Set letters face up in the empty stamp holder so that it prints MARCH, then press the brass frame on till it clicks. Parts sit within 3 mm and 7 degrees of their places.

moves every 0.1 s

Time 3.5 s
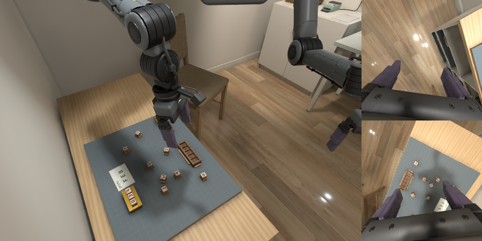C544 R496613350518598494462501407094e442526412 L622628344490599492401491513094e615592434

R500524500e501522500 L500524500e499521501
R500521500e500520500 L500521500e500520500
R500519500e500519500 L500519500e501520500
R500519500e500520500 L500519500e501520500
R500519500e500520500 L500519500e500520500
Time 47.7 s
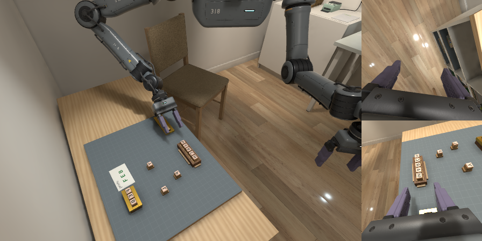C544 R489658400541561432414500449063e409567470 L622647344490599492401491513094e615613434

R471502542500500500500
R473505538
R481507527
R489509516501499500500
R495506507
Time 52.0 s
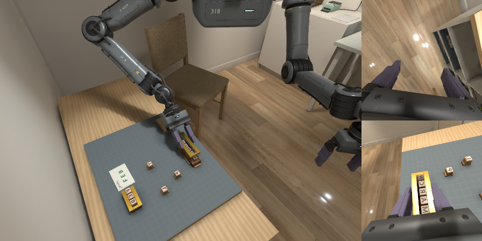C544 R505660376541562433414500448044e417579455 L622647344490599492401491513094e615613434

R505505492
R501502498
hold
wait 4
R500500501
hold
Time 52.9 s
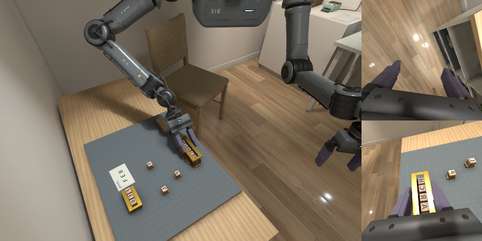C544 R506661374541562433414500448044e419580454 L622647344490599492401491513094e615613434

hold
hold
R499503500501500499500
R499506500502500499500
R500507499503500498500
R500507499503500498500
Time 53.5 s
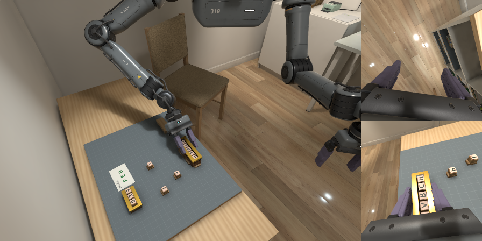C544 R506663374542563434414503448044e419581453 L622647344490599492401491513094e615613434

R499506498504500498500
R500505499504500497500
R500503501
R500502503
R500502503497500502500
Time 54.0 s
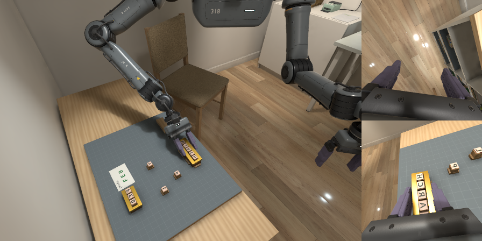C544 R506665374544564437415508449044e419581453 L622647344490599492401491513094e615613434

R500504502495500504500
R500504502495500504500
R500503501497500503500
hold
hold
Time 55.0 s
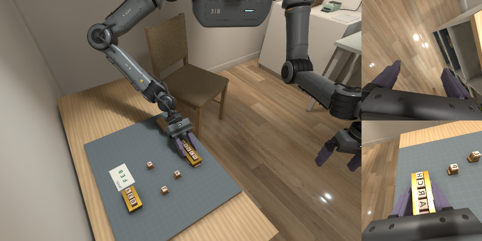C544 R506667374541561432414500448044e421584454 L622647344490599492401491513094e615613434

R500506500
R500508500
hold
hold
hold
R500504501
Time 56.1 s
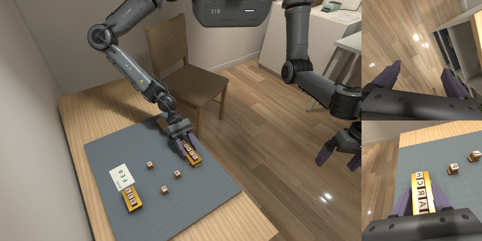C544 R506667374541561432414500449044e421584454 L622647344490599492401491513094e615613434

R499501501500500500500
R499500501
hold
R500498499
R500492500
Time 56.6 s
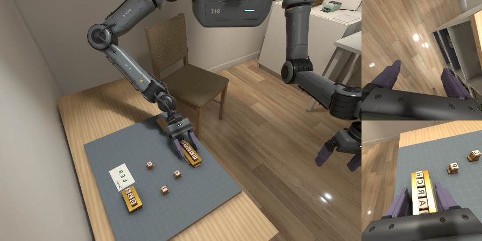C544 R506667374541561432414500449060e421584454 L622647344490599492401491513094e615613434

R499484501
R496477505
R493472512
R489471519
R486472523
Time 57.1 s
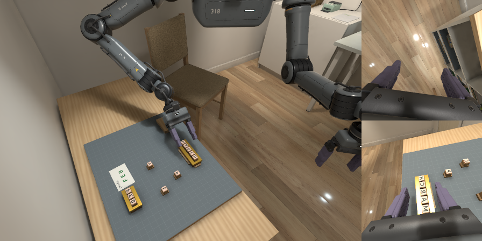C544 R503654379540561432414500449060e414575459 L622647344490599492401491513094e615613434

R487476522
R490481518
R494490510
R498497503
R500500500
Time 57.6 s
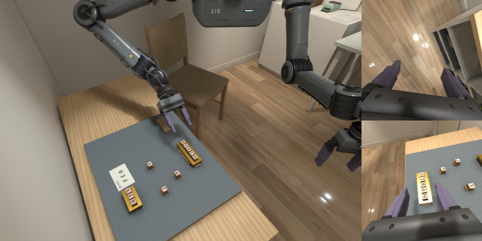C544 R498646387540561432414500449060e409567466 L622647344490599492401491513094e615613434

hold
hold
hold
hold
hold
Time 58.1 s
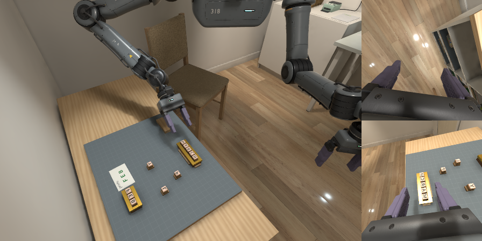C544 R498646387541561432414500449060e409567466 L622647344490599492401491513094e615613434

hold
hold
hold
hold
hold
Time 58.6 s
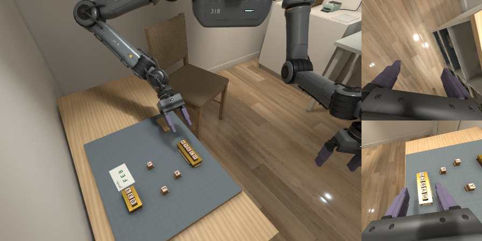C544 R498646387541561432414500449060e409567466 L622647344490599492401491513094e615613434

done
